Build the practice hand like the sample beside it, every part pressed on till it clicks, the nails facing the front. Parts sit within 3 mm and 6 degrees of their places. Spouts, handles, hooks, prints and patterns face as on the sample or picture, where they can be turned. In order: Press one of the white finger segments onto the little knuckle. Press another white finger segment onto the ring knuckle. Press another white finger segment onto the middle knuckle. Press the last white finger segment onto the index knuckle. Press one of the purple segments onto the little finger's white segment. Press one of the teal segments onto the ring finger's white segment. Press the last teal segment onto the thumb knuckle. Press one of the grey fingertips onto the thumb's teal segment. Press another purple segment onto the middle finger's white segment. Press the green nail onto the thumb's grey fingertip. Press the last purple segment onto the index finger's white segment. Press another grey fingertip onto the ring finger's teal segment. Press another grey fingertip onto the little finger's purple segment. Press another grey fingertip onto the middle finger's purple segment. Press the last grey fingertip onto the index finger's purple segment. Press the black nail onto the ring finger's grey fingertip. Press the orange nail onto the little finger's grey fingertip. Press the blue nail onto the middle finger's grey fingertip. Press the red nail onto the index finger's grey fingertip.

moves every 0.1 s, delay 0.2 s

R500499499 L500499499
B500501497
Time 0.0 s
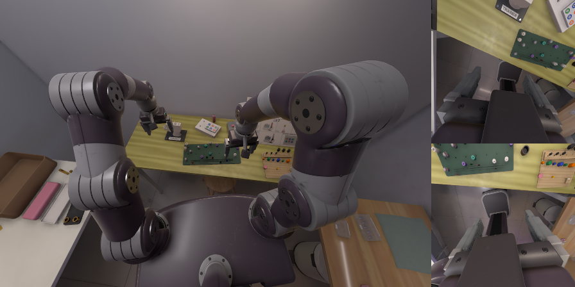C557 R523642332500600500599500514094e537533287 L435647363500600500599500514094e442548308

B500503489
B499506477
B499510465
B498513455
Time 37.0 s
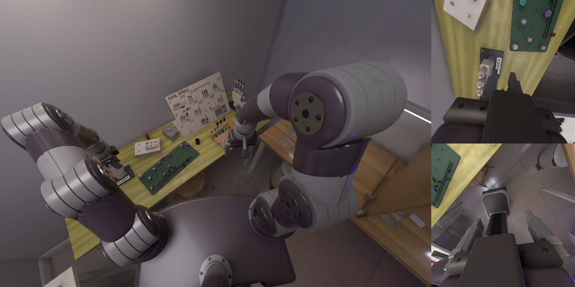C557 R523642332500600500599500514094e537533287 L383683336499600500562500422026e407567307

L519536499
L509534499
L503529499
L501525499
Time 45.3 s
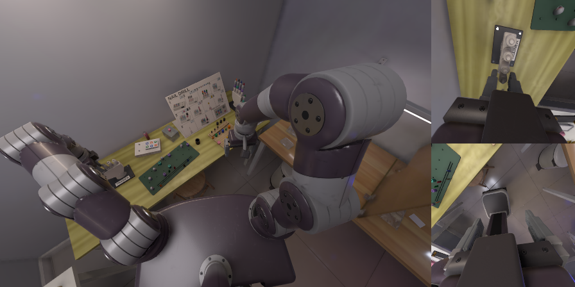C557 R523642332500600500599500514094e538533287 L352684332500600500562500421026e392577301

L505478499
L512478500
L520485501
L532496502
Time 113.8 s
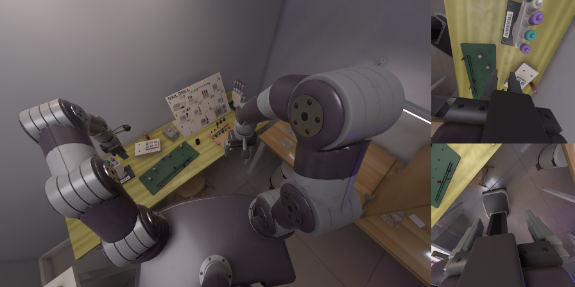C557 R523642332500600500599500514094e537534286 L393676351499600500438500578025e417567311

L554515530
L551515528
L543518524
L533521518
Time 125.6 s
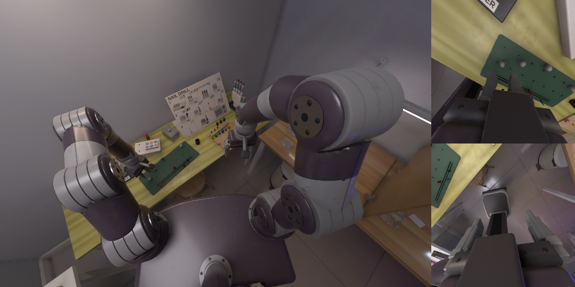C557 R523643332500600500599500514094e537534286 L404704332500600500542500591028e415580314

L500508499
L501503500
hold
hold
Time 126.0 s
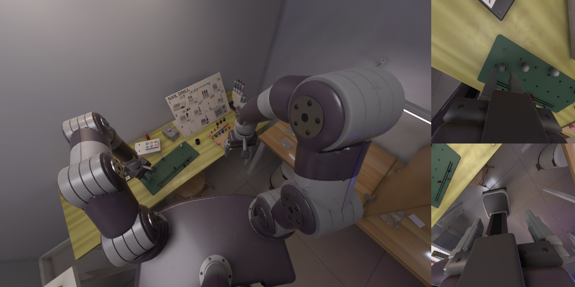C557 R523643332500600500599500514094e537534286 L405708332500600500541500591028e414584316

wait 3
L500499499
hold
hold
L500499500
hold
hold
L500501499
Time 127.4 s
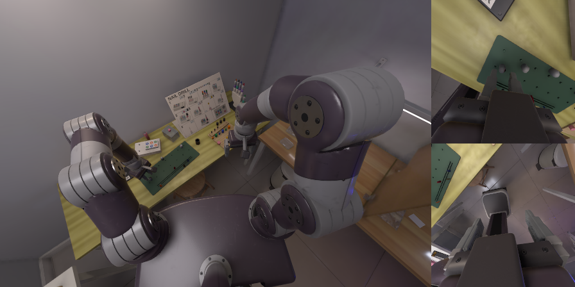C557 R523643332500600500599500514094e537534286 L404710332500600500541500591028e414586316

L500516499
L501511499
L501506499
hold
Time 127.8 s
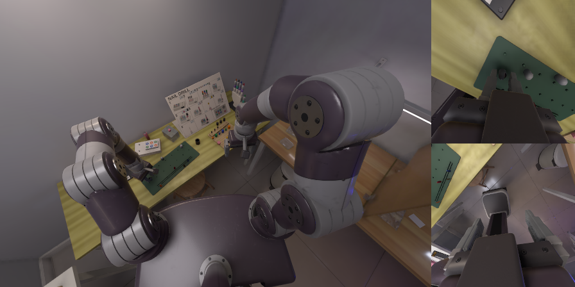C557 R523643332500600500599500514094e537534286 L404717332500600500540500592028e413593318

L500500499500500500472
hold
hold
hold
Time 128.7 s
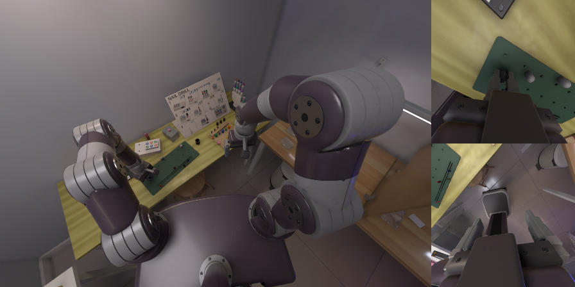C557 R523643332500600500599500514094e537534286 L404717332500600500540500592017e413592317

L491466501500514500500
L485463502500522500500
L479464503499531500500
L474466504499537500500
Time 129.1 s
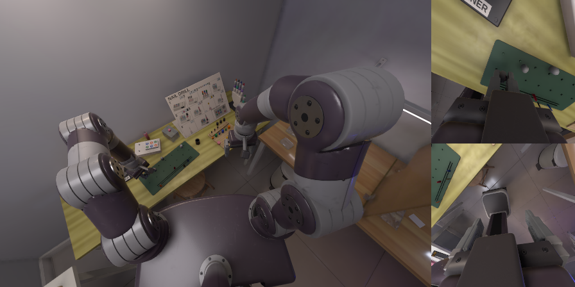C557 R523643332500600500599500514094e537534286 L399702333500600501562499579017e412580313

L471466505500541500500
L470465504500542500500
L469465504500543501500
L470466504500543501500
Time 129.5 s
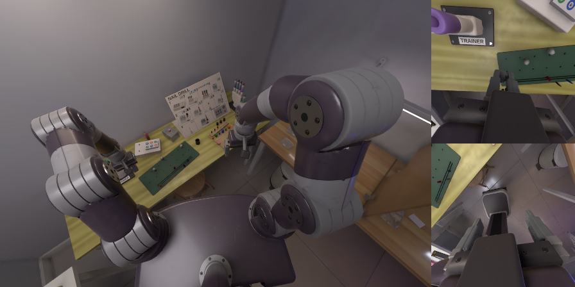C557 R523643332500600500599500514094e537534286 L388689335501600501593499537017e409571307

L471465505500543501500
L471466505499542500500
L471467504499541500500
L473468504500540500500
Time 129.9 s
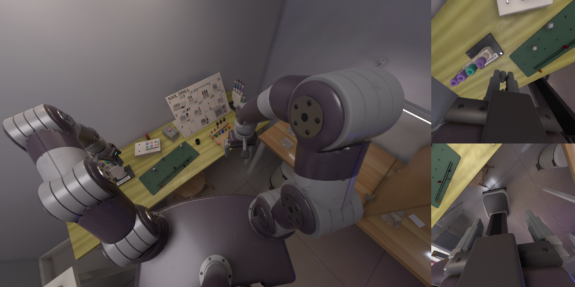C557 R523643332500600500599500514094e537534286 L375674337500600500597500474017e407565303

L477473503500535500500
L481479502500528501500
L487489502500519501500
L493498501500512500500
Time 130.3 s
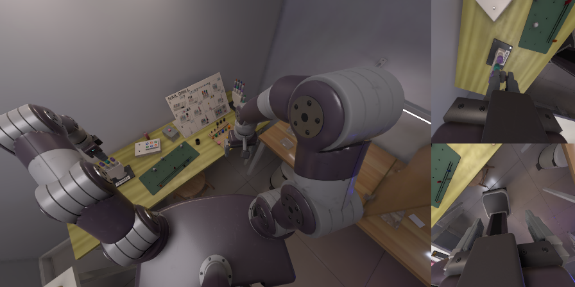C557 R523643332500600500599500514094e537534286 L363662339500600500568500427017e404563300

L498504500500506500500
L500505499
L501502499
hold
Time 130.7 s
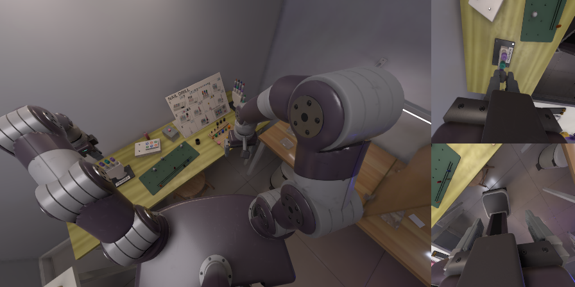C557 R523643332500600500599500514094e538534286 L362664339500600499562500422017e403565301

hold
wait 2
L501501500
L502504500
L502509500
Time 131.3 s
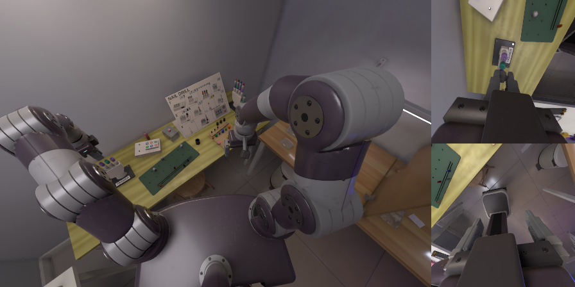C557 R523643332500600500599500514094e537534286 L362664339500600500562500422017e402565301

L502513499
L501513499
L501511499
L501510499
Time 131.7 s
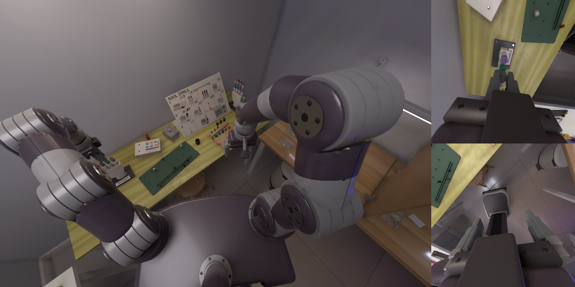C557 R523643332500600500599500514094e537534286 L362670339500600499562499422017e401568302

L502510499
L502514499
L502517498500501499500
L502518498
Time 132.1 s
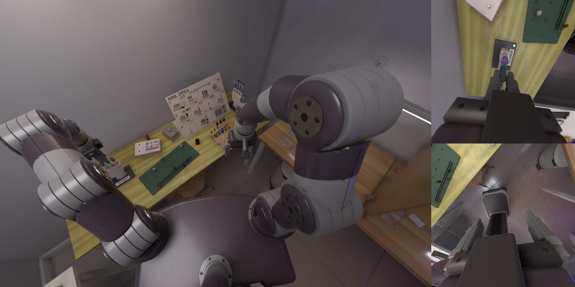C557 R523643333500600500599500514094e536534287 L361671340499600500562501422017e400570304

L502519498
L502519498
hold
hold
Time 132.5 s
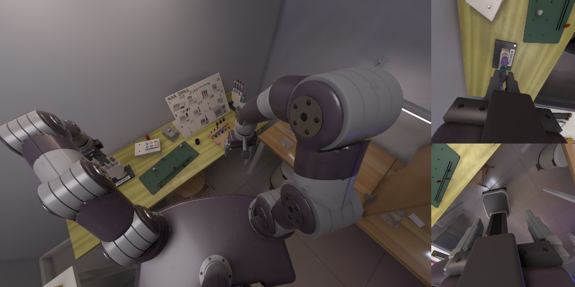C557 R522643333500600501599500514094e536534288 L361672340499600501562502421017e399570304

hold
L502511498
L502506499
L501502499
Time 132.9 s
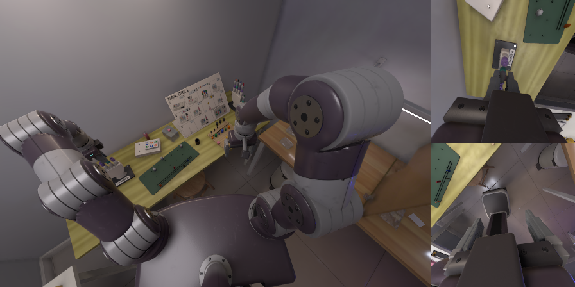C557 R523643333500600500599500514094e536534287 L361672340499600501562502421017e400570304

L502499499499500499510
L502498499500500500500
L501497499
hold
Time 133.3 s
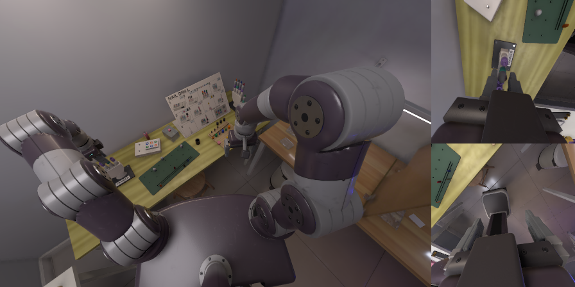C557 R523642332500600500599500514094e538534286 L362672339500600500562500421027e401570303

hold
hold
L501498499
L501495499
L502492499
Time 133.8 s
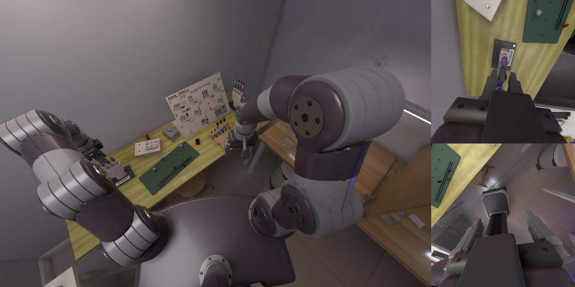C557 R523643332500600500599500514094e537534286 L362671339500600500562500421027e401569303

L504487501500498500500
L507484503500497500500
L514489507500493500500
L522497511500489500500
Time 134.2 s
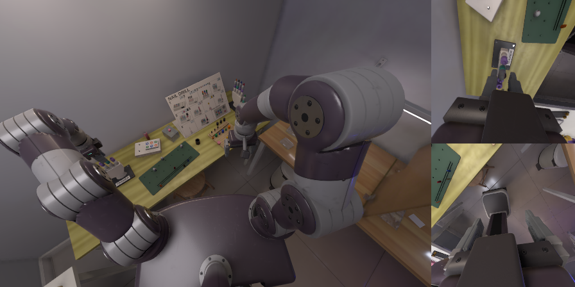C557 R523643332500600500599500514094e538534286 L363667340500600500564500423027e403566302

L531507518500484500500
L540516522500480500500
L547522526500476500500
L551524529500474500500
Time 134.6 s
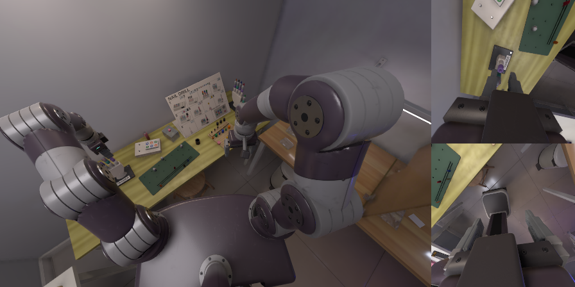C557 R523643333500600500599500514094e537534286 L373668346500600500577500436027e409566307

L553525530501473500500
L553524530501473500500
L553524530501473500500
L553525530501473499500
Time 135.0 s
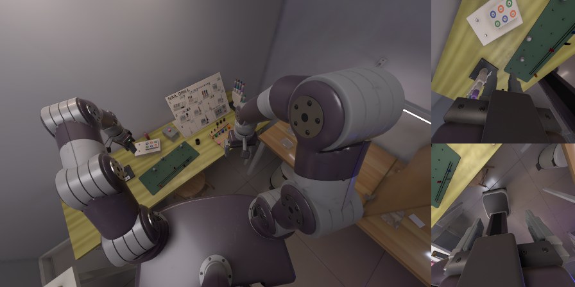C557 R523643332500600500599500514094e537534286 L395679359499600500595501470027e419573317

L552525530501473499500
L553525531501473500500
L552525531501473500500
L550524529501474499500
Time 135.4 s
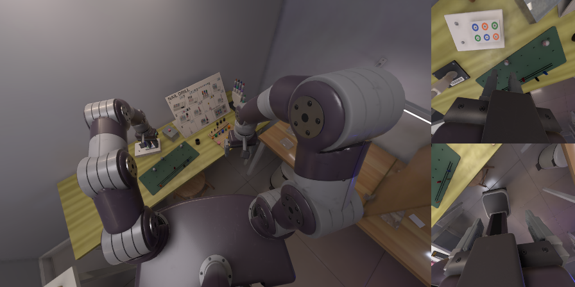C557 R523643332500600500599500514094e537534286 L420691374499600499599501515027e432584327

L543522525501478499500
L536521520501482500500
L524521514502487500500
L513519508502493500500
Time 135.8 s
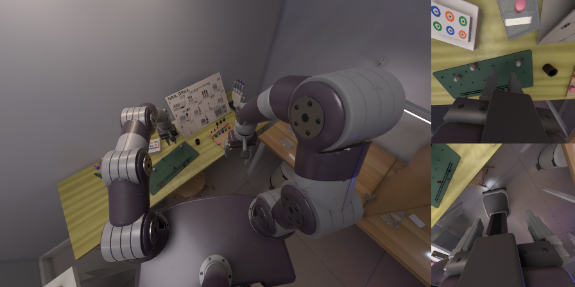C557 R523643332500600500599500514094e537534286 L437700384500600499590501544027e443598333

L506514504501497499500
L502508501
L499504500
L499501499
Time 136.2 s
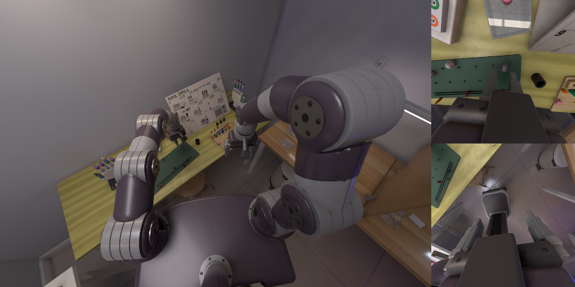C557 R523643332500600500599500514094e537534286 L443708387500600500585500553027e445605334

hold
hold
hold
L500501499
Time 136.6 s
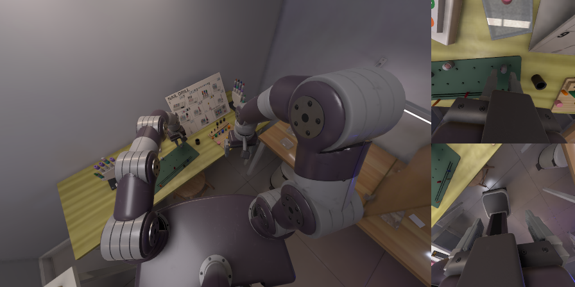C557 R523643332500600500599500514094e537534286 L443709387500600500585500553027e445606335

L500503499500502500500
L501509499500503500500
L501514499500503500500
L500517499500503500500
L500516499
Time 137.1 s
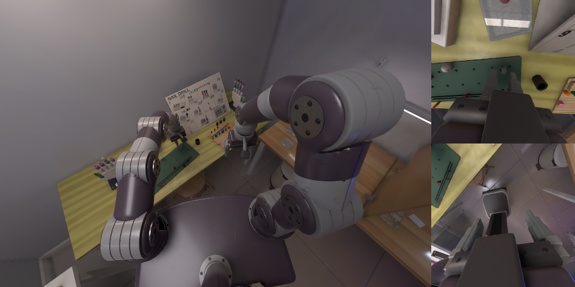C557 R523643332500600500599500514094e537534286 L443712387500600500586500551027e445610335

L500512499
L500506499501500500500
hold
L500499499500500500473
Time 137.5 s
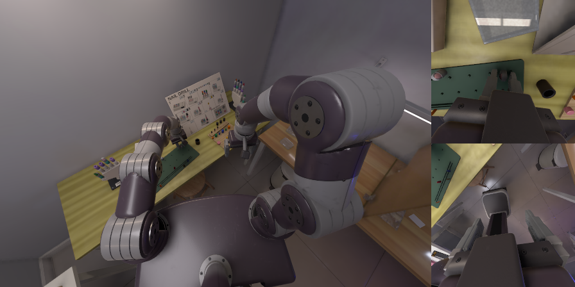C557 R523643332500600500599500514094e537534286 L443718387500600499587500549027e445615335

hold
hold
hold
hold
